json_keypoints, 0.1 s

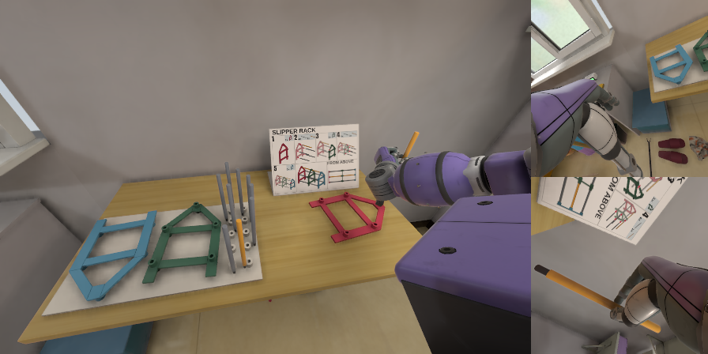R 336 -746 242, -27 -96 -3, 96 -28 4, 0, tips 14 36 124, 16 58 126, 7 45 63, -10 43 56. L 295 456 366, 0 0 -100, -100 0 0, 96, tips 15 12 123, 21 -106 124, 4 -106 125, -13 -107 122. Base. Head -34 38. Camera 139 -48 591, 65 -44 -62, -56 -83 0
{"right": {"points": [368.4, -631.0, 246.1, 325.8, -743.6, 241.8, 345.3, -749.2, 242.6], "thumb": [14.4, 36.1, 124.2], "index": [16.0, 58.3, 125.7], "middle": [6.9, 44.7, 63.3], "ring": [-10.1, 43.5, 55.5]}, "left": {"points": [294.5, 456.5, 486.4, 236.8, 456.2, 366.3, 352.8, 456.1, 366.6], "thumb": [15.0, 12.0, 123.1], "index": [21.1, -105.7, 124.2], "middle": [4.0, -106.2, 125.3], "ring": [-12.6, -106.9, 121.5]}, "base": [0.0, 0.0, 0.000], "head": [-0.593, 0.663]}

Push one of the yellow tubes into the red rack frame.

{"right": {"points": [368.6, -630.7, 230.9, 326.2, -743.3, 226.6, 345.4, -748.8, 227.3], "thumb": [15.1, 47.2, 120.5], "index": [17.6, 46.9, 122.2], "middle": [6.8, 44.7, 63.2], "ring": [-10.1, 43.5, 55.6]}, "left": {"points": [294.6, 456.4, 486.4, 236.9, 456.2, 366.3, 352.9, 456.1, 366.5]}, "base": [0.0, -0.2, 0.000]}
